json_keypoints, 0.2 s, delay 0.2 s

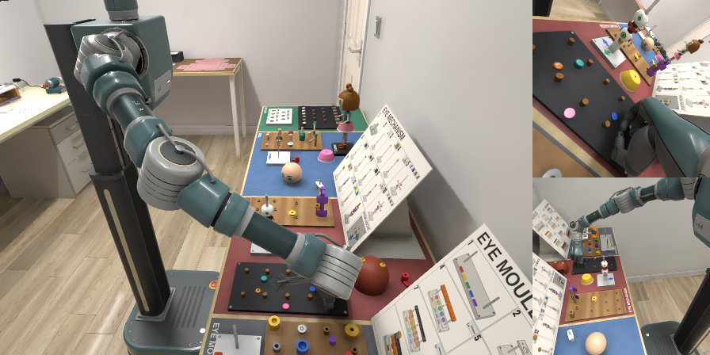R 549 -371 -2, 16 2 -99, -11 99 0, 2, tips 18 33 107, 19 57 108, 6 43 69, -10 40 61, -21 39 56. Base. Camera 473 -872 615, -8 85 -52, 100 8 -4
{"arm": {"points": [530.2, -372.9, 116.0, 550.5, -381.8, -2.4, 548.1, -359.8, -2.4], "thumb": [17.9, 33.0, 107.0], "index": [18.7, 57.0, 108.3], "middle": [6.5, 43.5, 69.5], "ring": [-9.7, 40.0, 61.5], "little": [-20.9, 39.5, 55.9]}, "base": [0.0, 0.0, 0.000]}

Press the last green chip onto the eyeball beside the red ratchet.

{"arm": {"points": [535.3, -375.1, 136.7, 547.2, -378.0, 16.9, 546.4, -358.1, 18.0], "thumb": [18.3, 37.1, 105.4], "index": [19.3, 53.8, 106.6], "middle": [6.5, 44.5, 67.0], "ring": [-9.8, 40.6, 59.9], "little": [-21.1, 40.0, 54.2]}, "base": [0.0, 0.1, 0.000]}
